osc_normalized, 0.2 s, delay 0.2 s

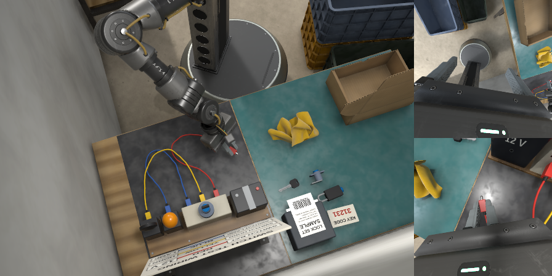R 198 -653 63, 48 -14 -87, -29 -96 -1, 14. L 384 -44 372, 0 0 -100, 0 -100 0, 110. Base. Camera 309 -1034 1301, -15 30 -94, 94 34 -4

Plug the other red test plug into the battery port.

[0.064, -0.089, 0.003, 0.002, -0.003, -0.218, 1.00, 0.000, 0.000, 0.000, 0.000, 0.000, 0.000, -1.00, 0.000, 0.000, 0.000]
